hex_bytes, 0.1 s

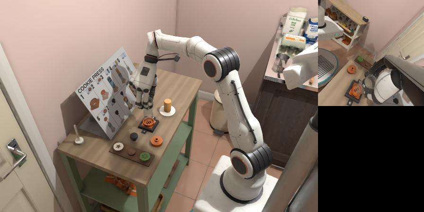R -52 897 991, 0 100 0, -44 0 -90, 38, tips 21 37 176, 34 97 178, 8 97 177, -15 61 79, -31 60 72. Base. Camera 1057, 0 68 73, 100 0 0

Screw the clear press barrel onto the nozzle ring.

7FB7FE827800800800D39800800800800800800800800800800800800800800800800800800
